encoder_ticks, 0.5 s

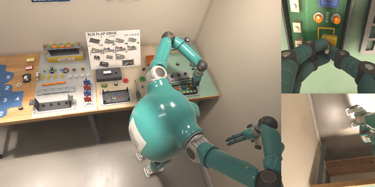R joints 2 132 20 126 -49 75 62, 290 -301 245, 0 0 -100, -93 36 0, 126, tips 0 -75 146, 12 74 147, -12 74 147. L joints 87 72 -84 121 -97 76 146, 405 231 65, 11 5 -99, 23 97 8, 0, tips 0 6 145, 12 -8 147, -12 -4 145. Torso joints 485. Base. Camera -441 -333 1217, 30 46 -83, 89 -44 8
2071,3555,2273,3486,1493,2896,2753,126,0,-75,146,12,74,147,-12,74,147,3035,2864,1097,3429,943,2913,3710,0,0,6,145,12,-8,147,-12,-4,145,485,0,0,2048

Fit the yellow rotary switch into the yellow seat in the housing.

2071,3556,2273,3485,1493,2896,2753,126,0,-75,146,12,74,147,-12,74,147,3015,2859,1096,3435,941,2898,3721,0,0,-1,142,12,2,143,-12,-3,144,485,0,0,2048
